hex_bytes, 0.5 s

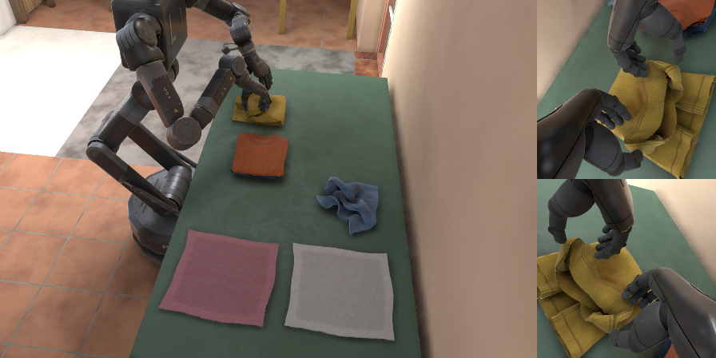R -36 1012 1484, -8 100 -3, 90 9 43, 47, tips 15 16 125, 21 77 125, 4 78 125, -13 78 121, -28 80 109. L -31 1012 1610, -7 100 5, -77 -8 63, 46, tips 15 -16 124, 21 -77 125, 4 -78 125, -12 -78 121, -28 -80 109. Base. Camera 1878, 1 68 73, 100 -2 0

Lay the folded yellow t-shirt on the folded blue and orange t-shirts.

78998F7AC9FD7FD8568338008008008008008008008008008008008008008008007816F17BE5FB80F7C4845800800800800800800800800800800800800800800800800800800
